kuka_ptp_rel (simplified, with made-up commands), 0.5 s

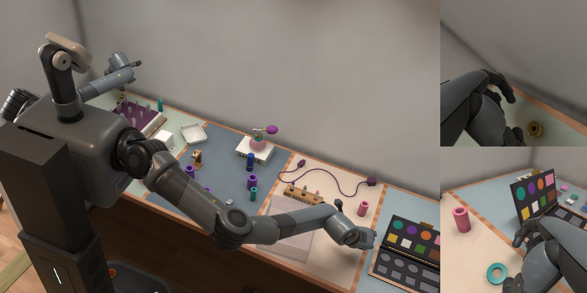R joints -33 71 17 70 82 -31 44, 329 -806 50, 39 23 -89, 35 -93 -9, 30, tips 17 14 108, 27 78 110, 6 44 75, -13 40 67. L joints 42 31 -33 64 10 -84 85, 703 351 58, 1 -1 -100, -49 -87 0, 23, tips 18 -19 108, 26 -74 109, 6 -44 75, -13 -40 67. Torso joints 665. Base. Camera -621 -715 1230, 67 28 -68, 40 -91 3

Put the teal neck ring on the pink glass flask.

R: PTP_REL {A1 6.93, A2 -3.04, A3 -7.09, A4 -3.10, A5 -4.70, A6 2.81, A7 1.92}
R: GRIP(30.6)
L: PTP_REL {A1 -0.16, A2 -2.41, A3 -3.60, A4 -6.33, A5 -0.50, A6 5.75, A7 3.31}
L: GRIP(23.6)
SET_torso({t1 1.2})
